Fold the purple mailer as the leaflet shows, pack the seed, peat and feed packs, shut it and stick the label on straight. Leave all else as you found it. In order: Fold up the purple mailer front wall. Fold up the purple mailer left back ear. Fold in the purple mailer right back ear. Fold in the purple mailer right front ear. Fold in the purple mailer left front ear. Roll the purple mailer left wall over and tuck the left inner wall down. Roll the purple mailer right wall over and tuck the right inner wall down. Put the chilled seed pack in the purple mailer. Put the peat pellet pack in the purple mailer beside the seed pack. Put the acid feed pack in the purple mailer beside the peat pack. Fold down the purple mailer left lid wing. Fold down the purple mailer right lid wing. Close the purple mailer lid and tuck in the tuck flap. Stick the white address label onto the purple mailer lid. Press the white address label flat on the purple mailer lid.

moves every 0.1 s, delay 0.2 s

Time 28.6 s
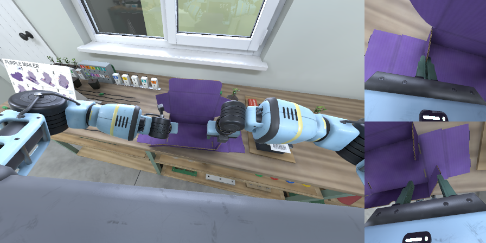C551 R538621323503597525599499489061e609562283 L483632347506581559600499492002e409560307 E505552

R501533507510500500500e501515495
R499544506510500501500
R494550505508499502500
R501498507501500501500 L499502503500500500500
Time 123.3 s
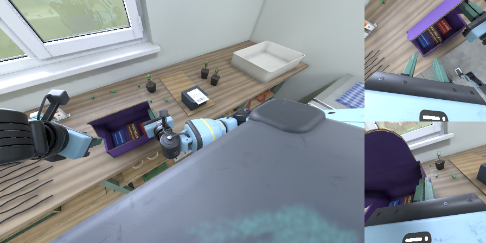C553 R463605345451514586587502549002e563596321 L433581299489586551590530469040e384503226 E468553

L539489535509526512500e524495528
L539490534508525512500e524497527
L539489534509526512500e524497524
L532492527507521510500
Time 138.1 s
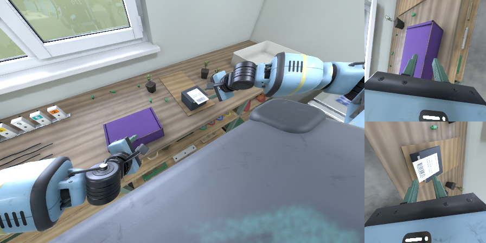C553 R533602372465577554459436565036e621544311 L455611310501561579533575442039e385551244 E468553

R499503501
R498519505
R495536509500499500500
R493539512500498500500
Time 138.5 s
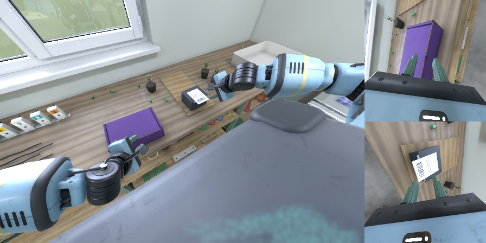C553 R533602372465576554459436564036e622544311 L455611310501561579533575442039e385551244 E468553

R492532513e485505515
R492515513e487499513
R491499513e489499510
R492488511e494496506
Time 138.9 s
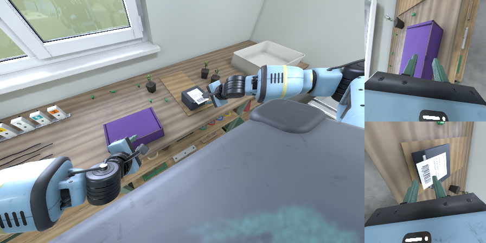C553 R531617376465577554457436564036e616547317 L455611310501561579533575442039e385551243 E468553

R494485509e497497503
Re498498502
R501501499500500500464
R503505496
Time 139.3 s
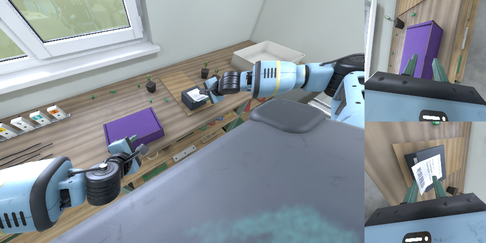C553 R527614381465576554458435564036e613546320 L455611310501561579533575442039e385551244 E468553

R503505496
R502504497
hold
hold
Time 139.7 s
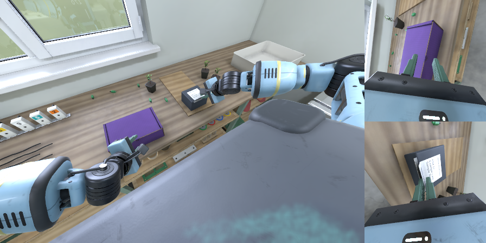C553 R528615380465576554458436564001e613546319 L455611310501561579533575442039e385551244 E468553

R499499501
R497490504
R495480507
R493475509
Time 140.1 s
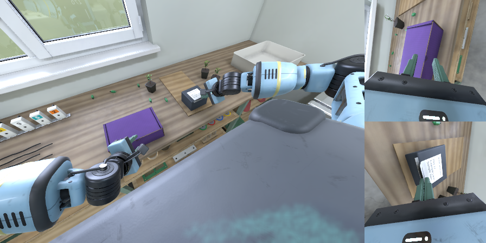C553 R528614380465576554458436564000e614546319 L455611310501561579533575442039e385551244 E468553

R493476510
R494475509
R495472507500499500500
R497466505
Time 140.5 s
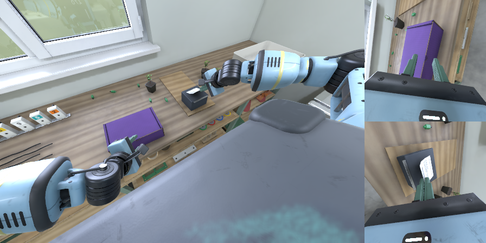C553 R525604384465576554458436564000e613544320 L455611310501561579533575442039e385551243 E468553

R498462503
R499474501
R500491500
hold
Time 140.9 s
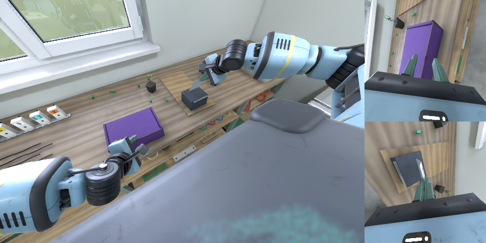C553 R524589386464576554457435563000e612541321 L455611310501561579533575442039e385551244 E468553

R500500500
R497500498 L497500501498500499489
R484501489501501501500 L481501507490500496500
R469503481e484497513 L464502514481500492500e486463483
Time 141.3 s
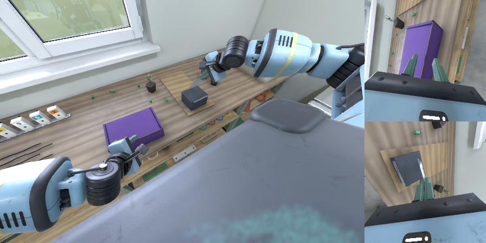C553 R524589386464576554457435563000e612541320 L455611310502561579533574442039e385551243 E468553

R465504479502501501500e479496515 L460500515480499490500e489458485
R469503482502501501500 L465499513482499491500e496464491
R473503483501501501500 L470499511483500493500e500473496
R474502483501501501500 L471498511484499493500e500485497
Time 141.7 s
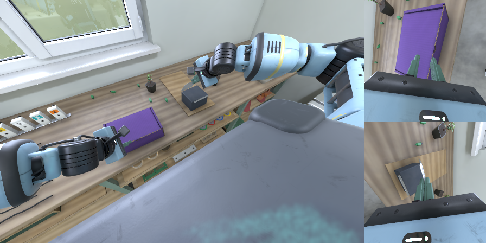C553 R512590379464575556459434562000e607540325 L442611315509578562541554426028e381539238 E468553

R474503483501501501500 L470500511484499493500e498502498
R473502483502501501500 L470498511484499493500e498513499
R472503483 L471499510483499493500e500522503
R470501482502501501500 L469498511482500492500e505520510
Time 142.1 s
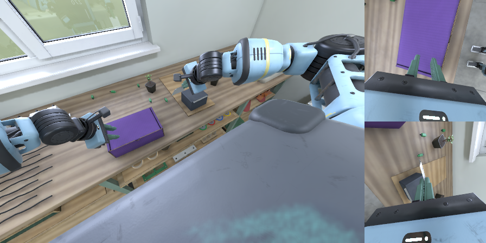C553 R500591371464573557461432562000e598540330 L428610321518589542546531417028e380533237 E468553

R469504480 L468501511481500491500
R464503478502501501500 L477497509487500493500
R460503476502501502500 L491498503
R458503473502501502500 L498500500
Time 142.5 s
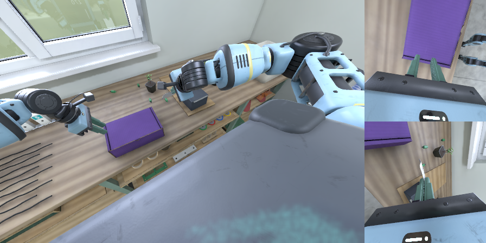C553 R487592363464572560462430561000e586540336 L416609326529594519548502412028e383541241 E468553

R458503473502501501500
R457504473502502501500e446504503
R456505473503502502500e444504499
R457504473e446505495
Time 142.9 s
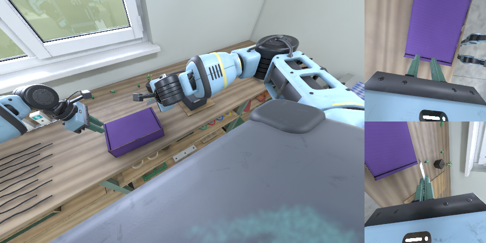C553 R468594352463569562465428559000e565543340 L415609326530594517548500412028e384542243 E468553

R458504473502501501500e448507492
R458503473502501501500e448507488
R457504473502501502500e450507484
R470502481
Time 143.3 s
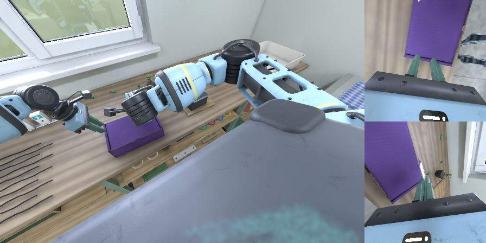C553 R450596340464566566468425557000e541546339 L415609326530594517548500412028e384542243 E468553

R488501491501500501500
R499501499
R501500501500500500500
hold
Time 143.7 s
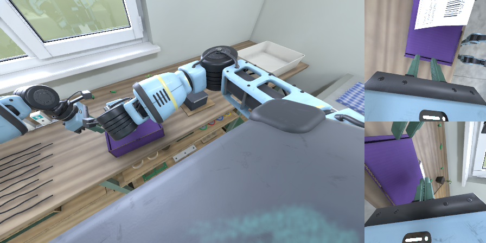C553 R439597333463564567469423556000e526548334 L415609326530594517548500412028e384542243 E468553

R501506502
R503515503
R505521501501500501500
R506520496503500502500
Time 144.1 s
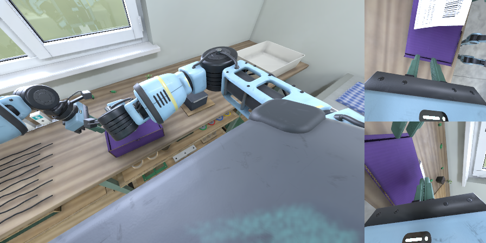C553 R440599334463564567469423556000e526548334 L415609326530594517548500412028e384542243 E468553

R506520491505500502500
R506519488506500503500 L500500500
R507520487506500504500 L512502507499500500500
R506520490507500504500 L530506516
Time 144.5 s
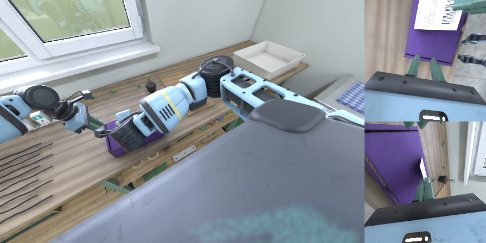C553 R442608332462560571471420552000e527554334 L415609326530594517548500412028e384542243 E468553

R505519493507500504500e494513495 L542508522498500499500
R504518495507500504500 L543508523
R501512497 L539511521499500499500e528506526
R500505499502500501500 L532516518
